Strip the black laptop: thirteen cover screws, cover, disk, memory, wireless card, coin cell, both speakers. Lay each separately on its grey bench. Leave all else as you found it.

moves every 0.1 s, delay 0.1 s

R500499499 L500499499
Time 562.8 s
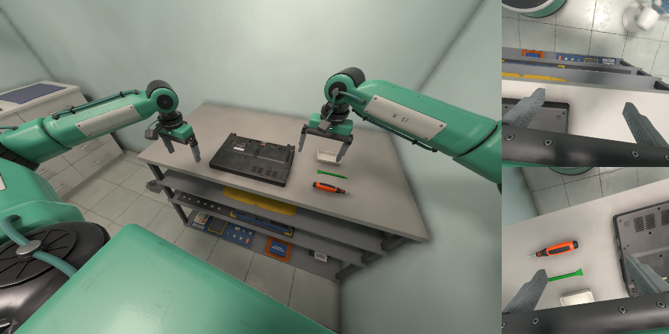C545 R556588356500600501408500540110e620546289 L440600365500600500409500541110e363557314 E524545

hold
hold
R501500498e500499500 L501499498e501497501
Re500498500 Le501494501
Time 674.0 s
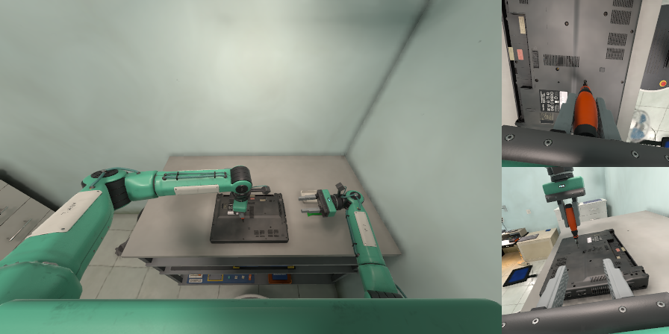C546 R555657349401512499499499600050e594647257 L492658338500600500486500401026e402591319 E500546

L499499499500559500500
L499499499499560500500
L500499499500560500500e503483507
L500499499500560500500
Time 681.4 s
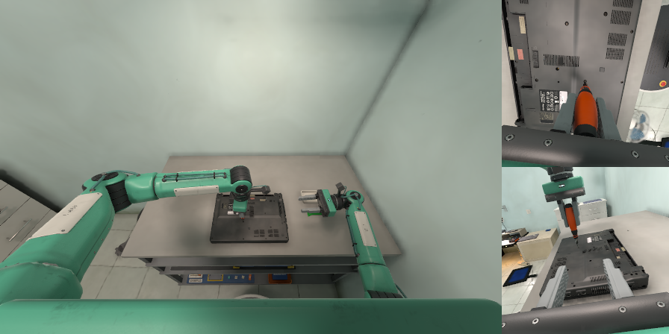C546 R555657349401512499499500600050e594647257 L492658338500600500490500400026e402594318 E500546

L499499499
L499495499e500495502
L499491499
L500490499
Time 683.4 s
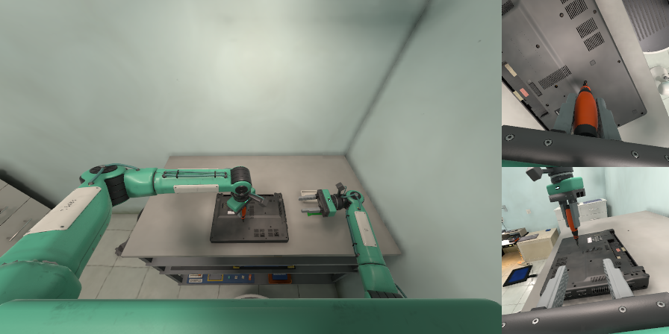C546 R555657349401512499499499600050e594647258 L492658338500600500421500438026e402587321 E500546

L499504499500552500500e502488505
L499504499500510500500e502499501
L499504499500466500500e500511496
L499504499500444500500e499518493
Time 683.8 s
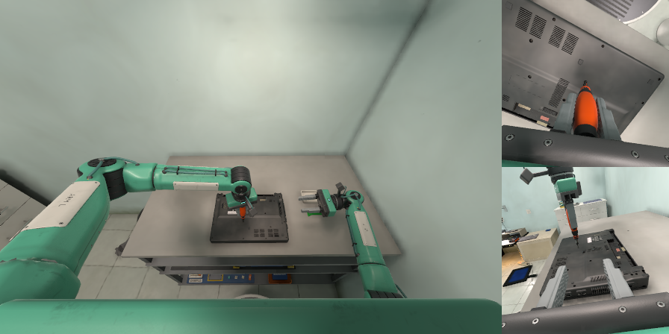C546 R555657349401512499499499600050e594647258 L492658338500600500411500454026e402585322 E500546

L499504499500439500500e499520492
L499504499500439500500e499520492
L499504499500442500500e500519492
L499502499500463500500
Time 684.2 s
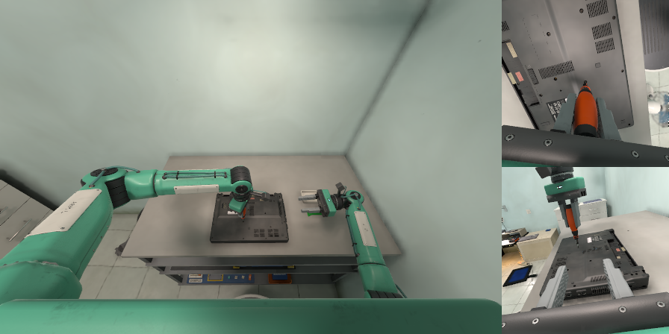C546 R555657349401512499499499600050e594647258 L492658338500600500477500403026e402592319 E500546

L499500499500485500500
hold
L499499499
L499495499
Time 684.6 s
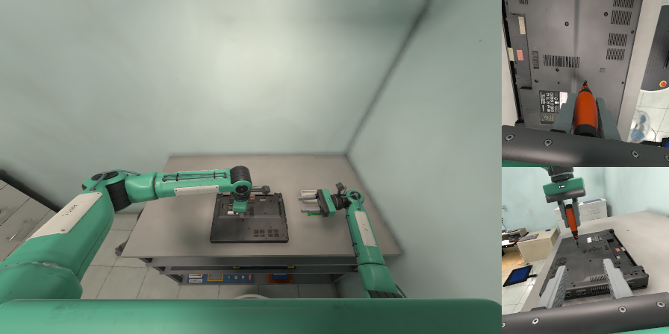C546 R555657349401512499499500600050e594647257 L492658338500600499490500400026e402593318 E500546

L499491499
L500489499
L500490498
L500491499
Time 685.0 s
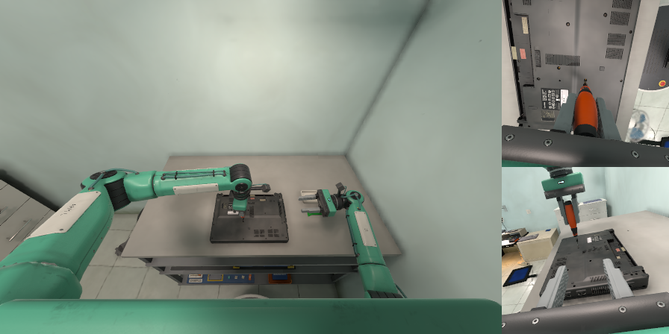C546 R555657349401512499499500600050e594647257 L492655338500600500490500400026e402592318 E500546

L499492499
L499495499
hold
hold
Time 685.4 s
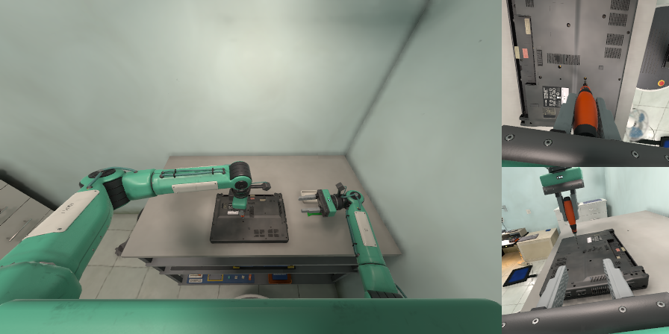C546 R555657349401512499499500600050e594647257 L492653338500600500490500400026e401591319 E500546

L494498505502510500500
L487496511504521501500
L477496519506534503500e486480501
L471498526508544505500e483475501
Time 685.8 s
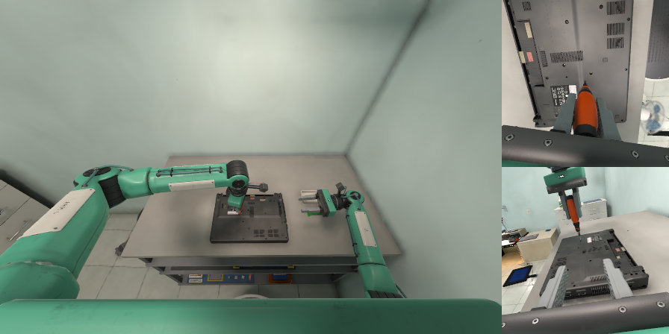C546 R555657349401512499499500600050e594647257 L487652343499600505462504408026e397587319 E500546

L467499530509548506500e478477497
L466500530508550506500e477480494
L466500530508551508500e478478494
L467500530508550509500e481479494
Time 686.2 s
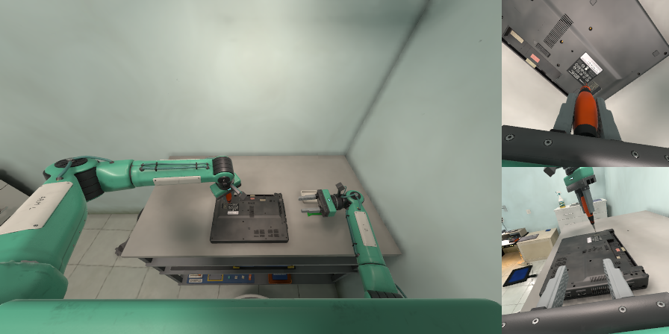C546 R555657349401512499499499600050e595647257 L473652356498598519409506458026e388577317 E500546

L467500530508549512500e483480494
L467500529508548514500e486480495
L467501530509549516500e488483495
L468503529509547516500e488485494
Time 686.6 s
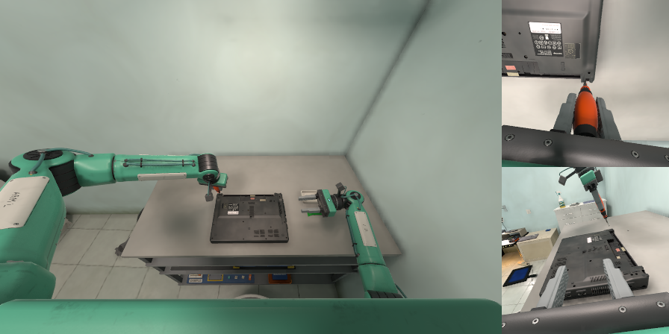C546 R555657349401512499499500600050e595647257 L459653369498595532405488529026e381568314 E500546

L469508527508543516500e491490495
L473514525507538515500e496494498
L476520524506534515500
L479521521506529514500
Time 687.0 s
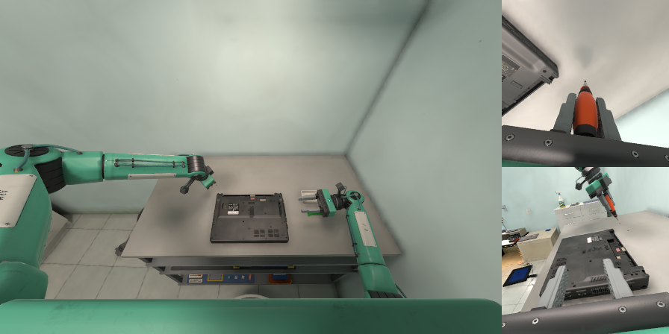C546 R555657349401512499499500600050e595647257 L447660381499590543442465573026e379565312 E500546

L484517516505523511500
L489512510503515507500
L494508503502508504500
L498505499
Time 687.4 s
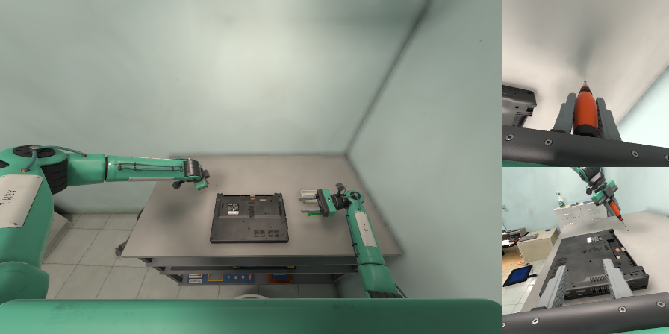C546 R555657349401512499499500600050e595647257 L441666386500588547466455583026e379566312 E500546

L500503496
L501502496
L500501496
L500501496
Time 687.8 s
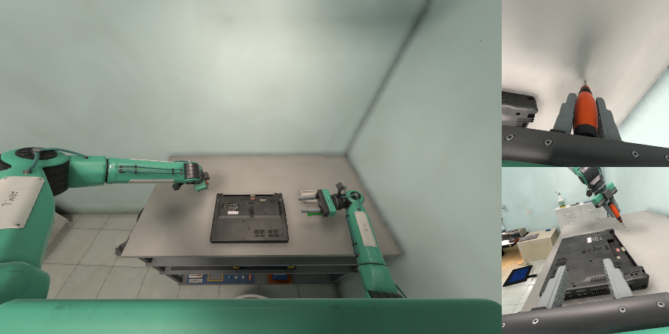C546 R555657349401512499499499600050e595647257 L441667385500588548467455583026e379567312 E500546

L500500496
L500498495
L500494494
L500490494e498491500
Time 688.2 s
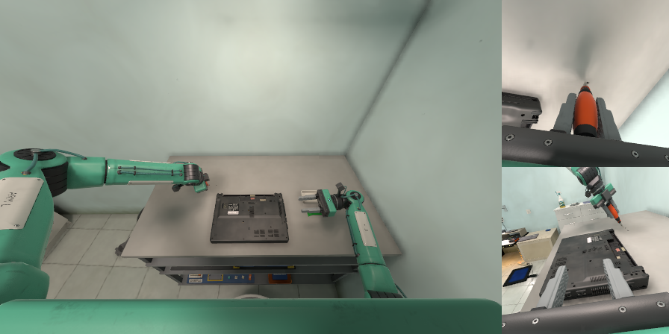C546 R555657349401512499499500600050e595647257 L441667383500588548466455583026e378567311 E500546

L501484495e498489500
L501480496
L500479498
L499482498
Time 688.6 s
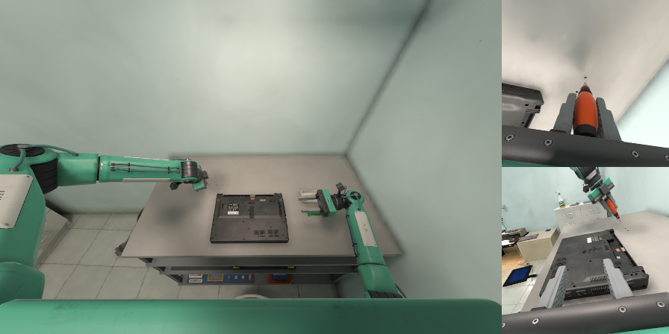C546 R555657349401512499499499600050e595647257 L441660382500588548466455583026e376563311 E500546

L500488499
hold
hold
hold
hold
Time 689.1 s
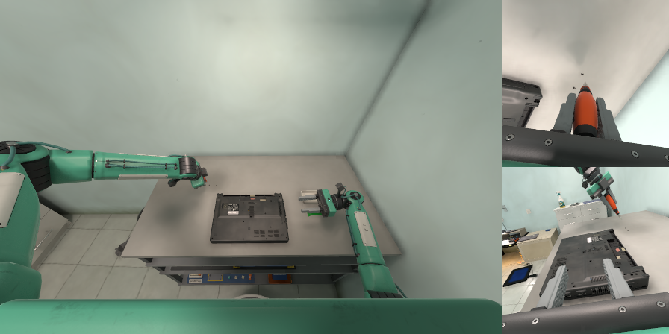C546 R555657349401512499499499600050e595647257 L441657382500588548467455583026e375561310 E500546

hold
hold
L501499499
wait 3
L508498494498510504500
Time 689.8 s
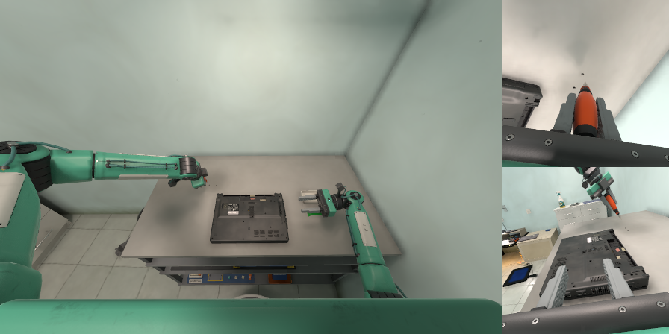C546 R555657349401512499499500600050e595647257 L442657382500588548466455583026e375561310 E500546

L518497489497522509500
L531496484495535514500e521480517
L540496481494545519500e530482522
L545496479493550521500e532487522
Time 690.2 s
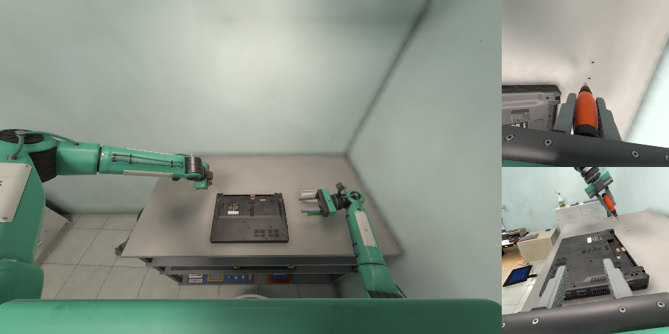C546 R555656349401512499499500600050e595647257 L454656376503591541518460590026e383554316 E500546

Re499496503 L545496478493550520500e538486522
L546496478493551520500e540493521
L546497478493551519500e541497519
L546497478493552516500e542494517
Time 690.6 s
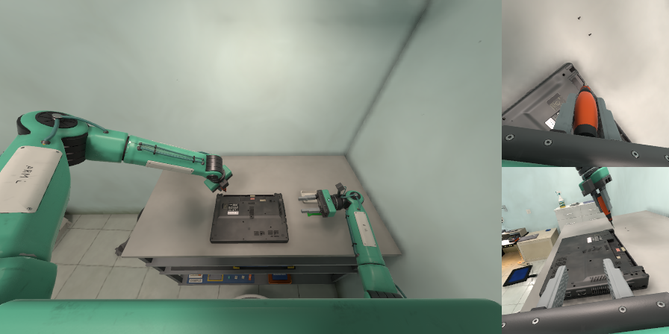C546 R555657349401512499499500600050e594647257 L473655367501596528584484552026e399551325 E500546

L545496479494553512500e540491514
L544497478493553509500e537493511
L543496479493554508500
L545498479493555508500
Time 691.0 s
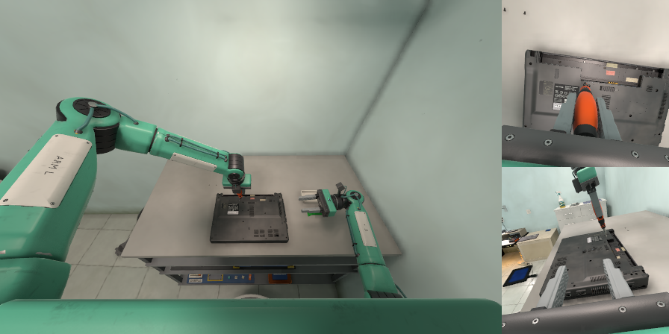C546 R555656349401512499499500600050e594647257 L493654359503599516597500476026e416547331 E500546

L546499479493553508500
L545500479493548507500e544507506
L542501480494540505500e542510504
L532503484495527502500e531512502
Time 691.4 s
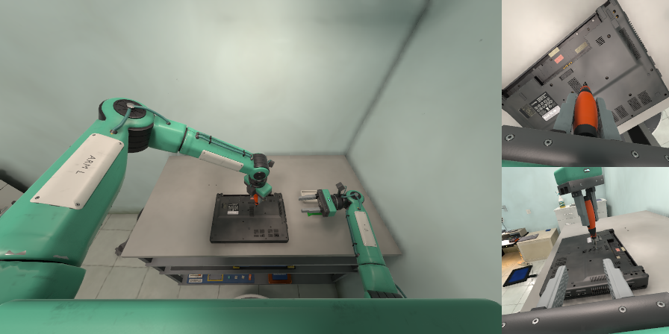C546 R554657349401512499499500600050e594647257 L512655350500600503558503419026e434550333 E500546

L520504489496516500500
L509501495
hold
L499499499500500500500
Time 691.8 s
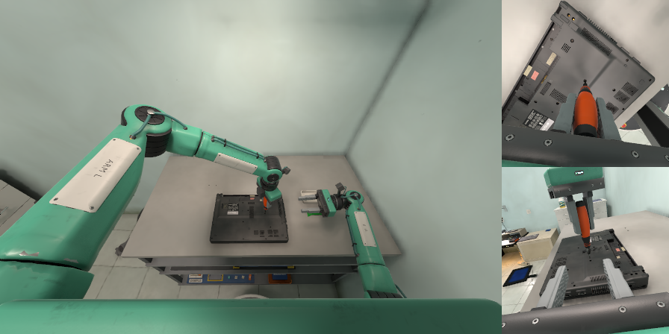C546 R554657349401512499499500600050e594647257 L518656348500600500546500411026e439553333 E500546

hold
hold
hold
hold
L498499499
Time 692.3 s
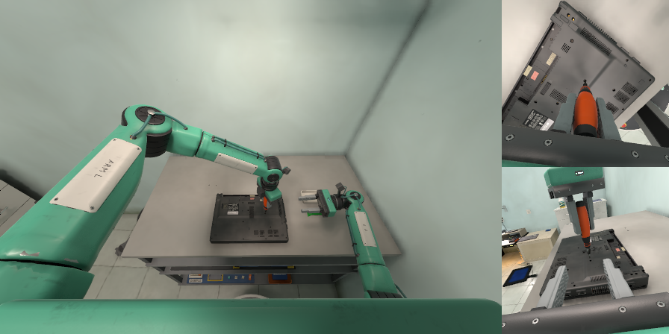C546 R554657349401512499499500600050e594647257 L518656348500600500546500411026e439553333 E500546

hold
hold
hold
L499502499
L499506499
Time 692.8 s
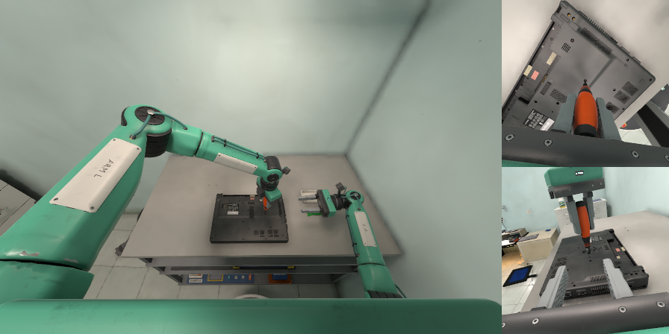C546 R554657349401512499499499600050e594647257 L518656348500600500546500411026e439554333 E500546

L499506499
L499503499
L499503499
L499504499501496500500
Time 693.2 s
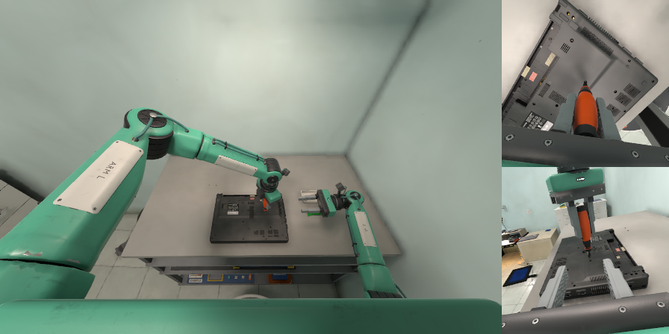C546 R555657349401512499499499600050e594647257 L518659348500600500546500411026e439555334 E500546

L499504499500476500500e503503500
L499504499500453500500e503502500
L498504499500441500500e502502500
L498504499500439500500e502501500
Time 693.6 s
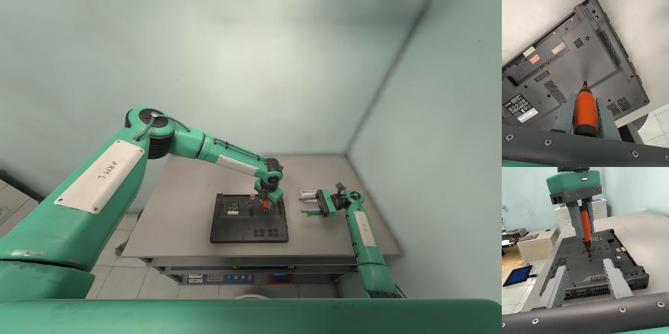C546 R555657349401512499499499600050e594647258 L518659348499600500587500450026e440554334 E500546

L498504499500439500500e502501500
L498504499500439500500e503502501
L498504499500439500500e502502500
L498504499500439500500e504501500
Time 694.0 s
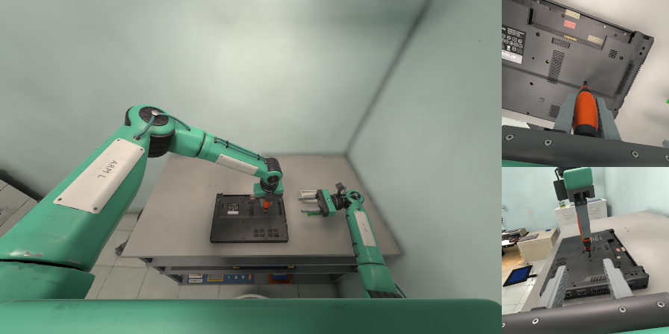C546 R555657349401512499499499600050e594647258 L518659348500600499593501536026e440553334 E500546

L498504498500439500500e505500500
L498504498500439500500e504500500
L498504498500440500500e504500500
L498504499500439500500e505500500
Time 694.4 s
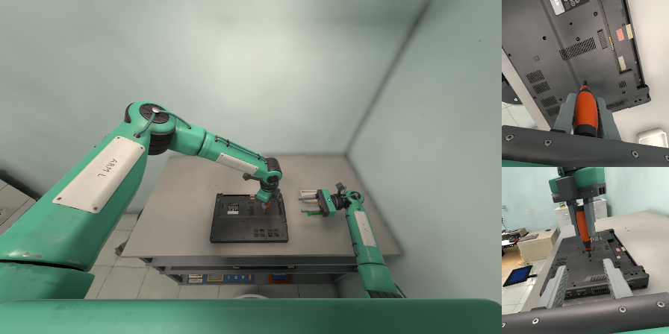C546 R555657349401512499499499600050e594647258 L517658348500600500530500595026e441551334 E500546

L498504498500439500500e504501500
L499504498500438500500e506501500
L499504498500439500500e507499500
Re501499502 L499504498500440500500e506498500
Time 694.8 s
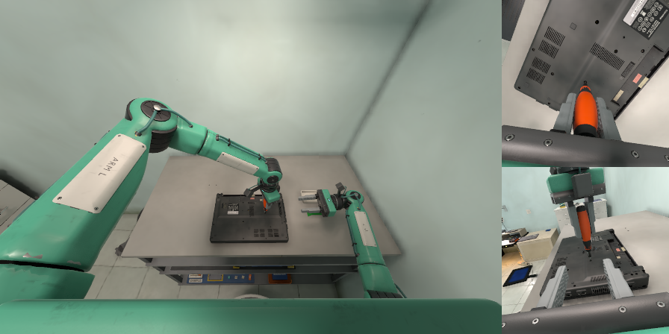C546 R555657349401512499499499600050e594647258 L518659348500600500444500583026e443549334 E500546

L498505498500439499500e497506500
Re500502502 L498504499500438499500e495512501
L498504499499438499500e499509501
L499505499499439499500e503502500
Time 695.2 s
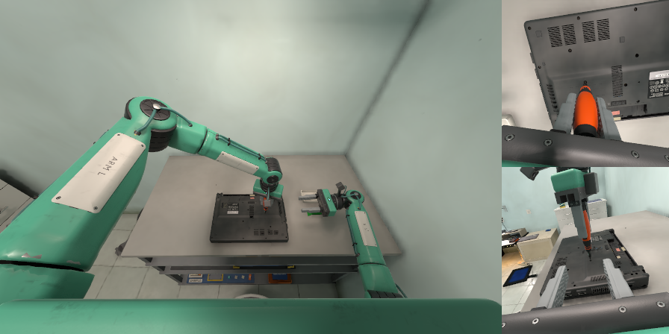C546 R555657349401512499499499600050e594647258 L518658348500600500400500508026e443549334 E500546

L499505498500439500500e505500500
Re500499502 L499505498500439500500e503502500
L499505499500439500500e497509500
Re500503502 L498505499500439500500e496511501
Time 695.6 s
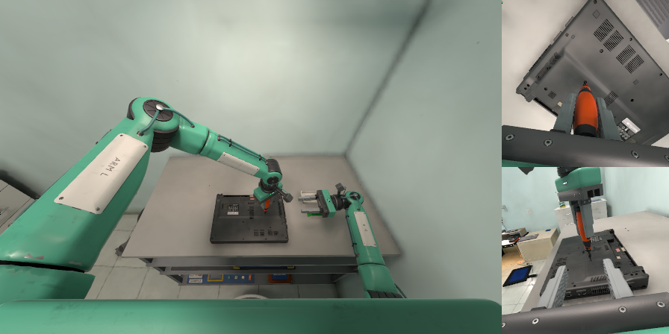C546 R554656349401512499499499600050e594647258 L518658348499600500431500428026e443548334 E500546

L498505499500438499500e499504500
Re500496502 L498505499500443499500e514487498
L499504499500464500500e518486498
Le512494499
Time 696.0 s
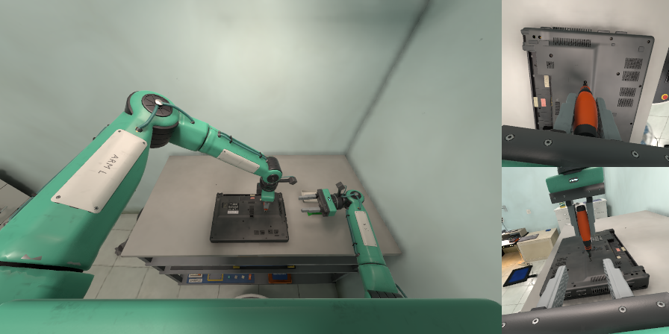C546 R555656349401512499499499600050e595647258 L518658348500600499499499400026e447544333 E500546

L499505499501497500500
hold
hold
L498501499
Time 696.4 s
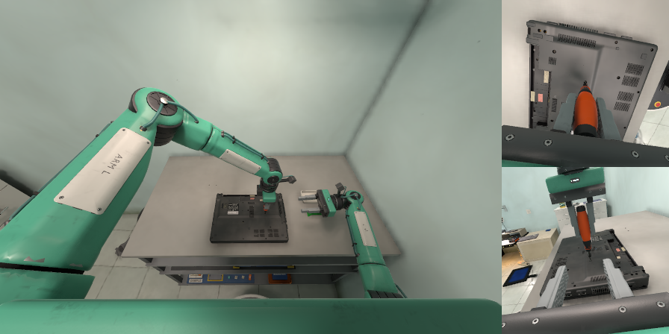C546 R555657349401512499499499600050e594647258 L518659348500600500501500400026e448544333 E500546

L499498499500503500500
L499497499500524500500
L499497498500547500500e496506501
L498498498500558500500
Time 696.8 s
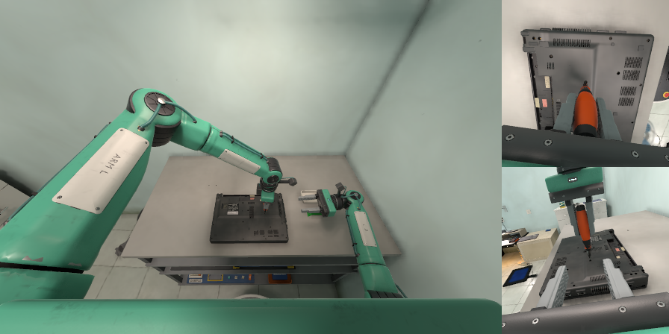C546 R554657349401512499499500600050e594647257 L517658348500600500467500406026e446544333 E500546

L498499499500560500500e492509501
L499499499500560500500
L499499499500560500500e495509501
L499499499500560500500
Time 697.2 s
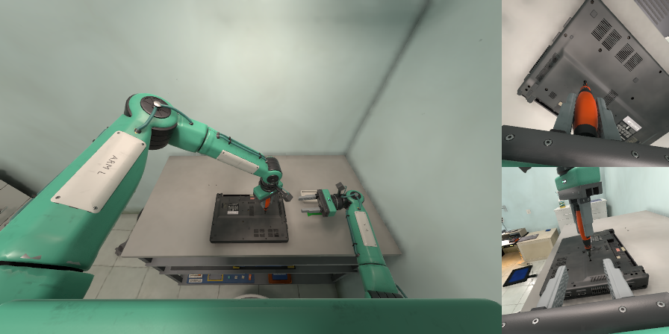C546 R555657349401512499499500600050e594647257 L517658348500600500406500467026e443548333 E500546

L499499499500560500500e496506500
Re500500502 L499500499500561500500
L499499499500560500500
L499498499500560500500
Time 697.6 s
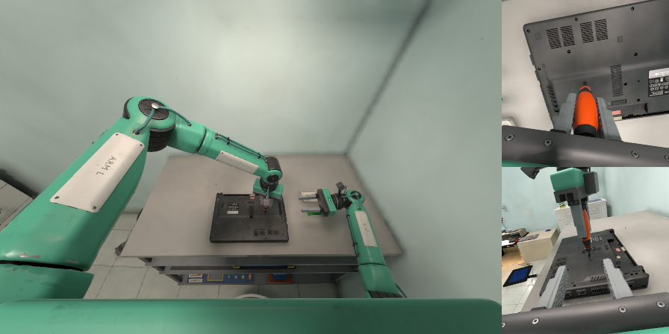C546 R555656349401512499499499600050e594647257 L517658348500600500416500554026e441550333 E500546

L499500498500559500500e496507500
L499499499500560500500
L499499500500561500500e497504500
L499499500500560500500
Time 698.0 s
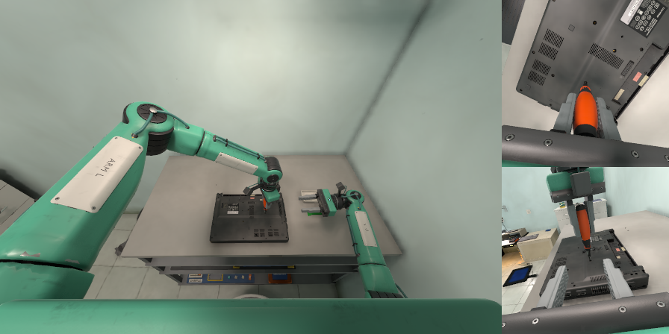C546 R555656349401512499499500600050e594647257 L517657348500600499489501599026e440552333 E500546

L499499499500559500500e500505500
L499500498500559500500
L499499499500560499500e498503501
L499499499500560499500
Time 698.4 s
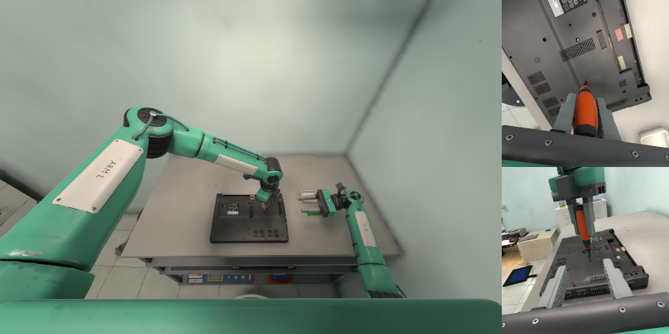C546 R554657349401512499499500600050e594647257 L517658348500600499570501571026e439554333 E500546

L499498499501561500500e499503500
L499499499501560500500e500503500
L500499499500560500500
L500499499500560500500e500504500
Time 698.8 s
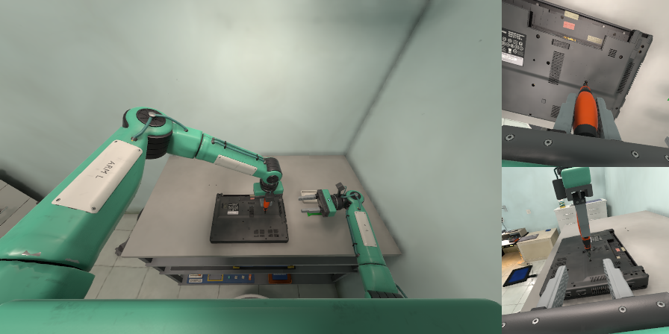C546 R554657349401512499499499600050e594647257 L517658348499600500599500489026e438555334 E500546

L499499499500560500500
L499499499500560500500e500502500
L499500499500556500500
L499502499500535499500
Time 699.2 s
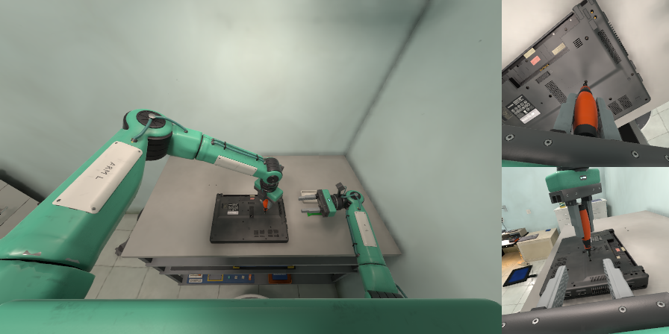C546 R555657349401512499499499600050e594647257 L518658348500600500555500417026e438556333 E500546

L499505498500508499500
L499504499500477500500e504502500
L499504499500453500500e504501500
L499504499500441500500e503502500
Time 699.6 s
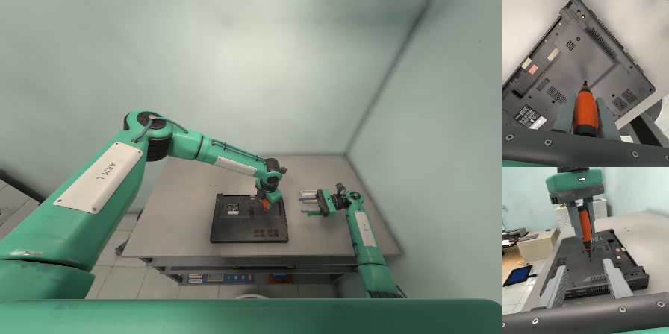C546 R555657349401512499499499600050e595647258 L518658348500600500573500431026e438556334 E500546

L499504499500438500500e503503500
L498504499500438500500e502503500
L498504499500438499500e500502500
L498504499500438500500e502502500
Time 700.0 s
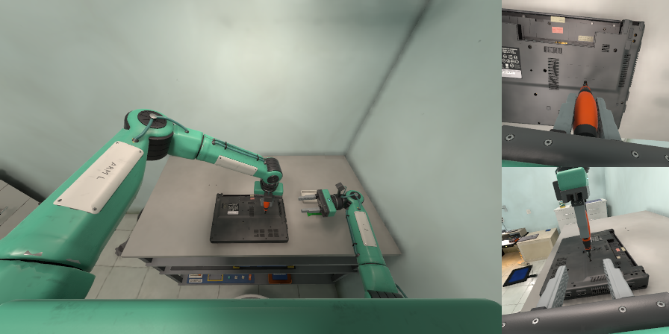C546 R555657349401512499499499600050e594647258 L518658348500600500599500514026e438556334 E500546

L498504499500438500500e502502500
L499504499500439500500e503500500
L498504499500438500500e503501500
L499504499500438500500e502503500
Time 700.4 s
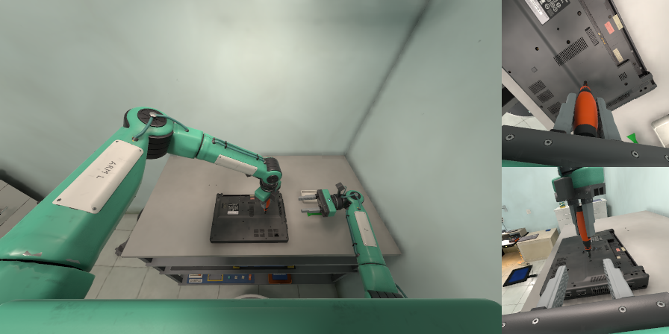C546 R555657349401512499499499600050e594647258 L518658348500600499550500586026e439554334 E500546

L498504499500439500500e501502500
L498504499500438500500e502501500
L498504499500438500500e503501501
L499504498500439500500e505501500
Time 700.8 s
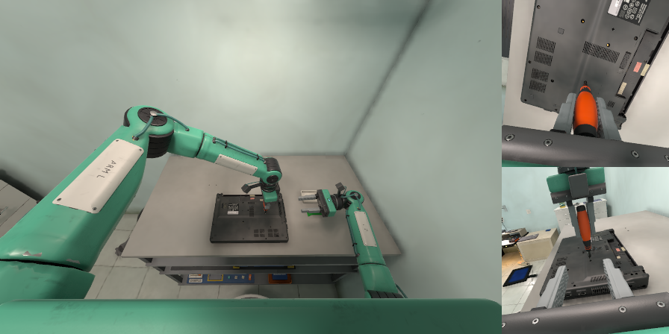C546 R555657349401512499499499600050e594647258 L518658348500600499464501593026e440553334 E500546

L499504498500439500500e504501500
L499504499500438500500e505501500
L498504499500438500500e505500500
L498504499500439499500e503499500
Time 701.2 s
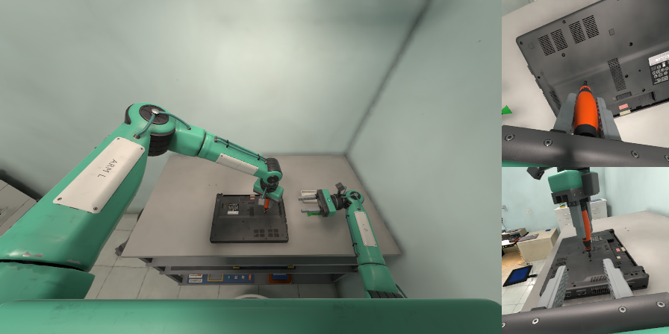C546 R555657349401512499499499600050e594647258 L518658348500600500405500530026e441552334 E500546

L498504499500438499500e505498500
L499504499500438500500
L499504498500439500500
L499504498500439500500e507500500
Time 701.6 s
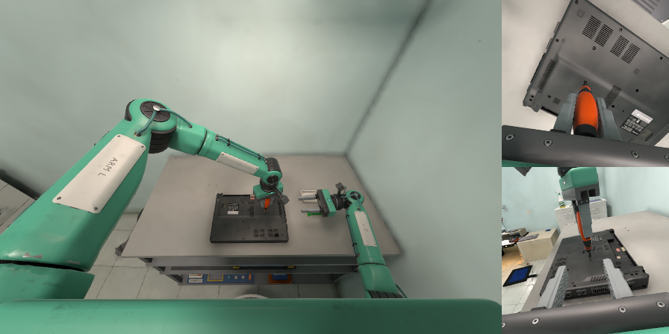C546 R555657349401512499499499600050e594647258 L518658348500600500416500445026e442550334 E500546

L499504499500438500500e506496499
L499504499500438500500e506496499
L499504499500442500500e514489498
L499504499500463500500e515488498
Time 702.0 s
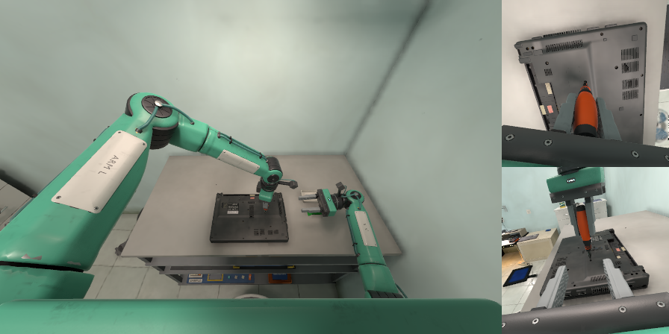C546 R555656349401512499499499600050e595647258 L518658348500600500489499401026e446545333 E500546

L499504499501485500500
hold
L498504499500499499500
hold
